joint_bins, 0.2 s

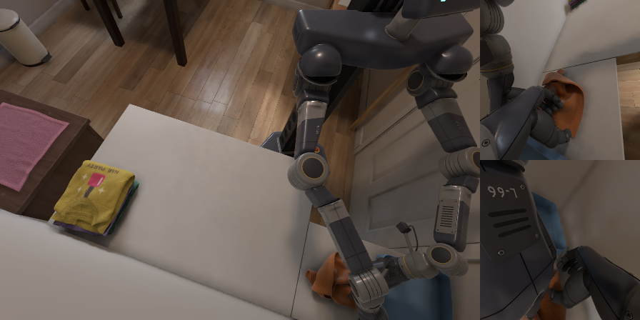R joints 10 85 -90 25 102 -50 -24, 746 -109 823, 0 0 -100, 84 54 0, 45, tips 15 17 124, 21 77 125, 4 77 125, -13 77 122, -27 79 110. L joints -2 83 -86 29 112 -61 -53, 644 -66 822, 0 0 -100, -26 97 0, 45, tips 15 -17 124, 21 -77 125, 4 -77 125, -13 -77 122, -27 -79 109. Torso joints 466. Base. Camera 573 -528 1615, -40 11 -91, 10 99 7

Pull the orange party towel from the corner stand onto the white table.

124 121 131 120 128 132 121 120 128 128 128 128 128 128 128 128 128 128 128 128 128 128 128 122 121 131 117 127 131 120 120 128 128 128 128 128 128 128 128 128 128 128 128 128 128 128 128 128 128 128
